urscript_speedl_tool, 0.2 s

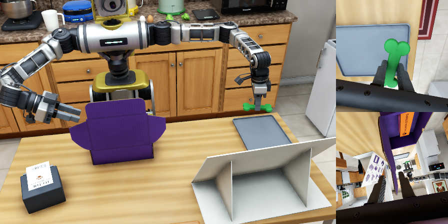R -324 600 846, 87 47 12, -14 0 99, 30. L 354 733 1075, 7 100 -1, 13 0 99, 23. Base. Camera 840, -1 57 82, 100 3 0

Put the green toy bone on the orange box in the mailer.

speedl(in_tool([0.000, 0.000, 0.000, 0.00, 0.00, 0.00]), a=5) # right
rq_move(185) # right
speedl(in_tool([0.213, -0.061, -0.024, 0.00, 0.00, -0.08]), a=5) # left
rq_move(208) # left
set_base([0.000, 0.000, 0.00])
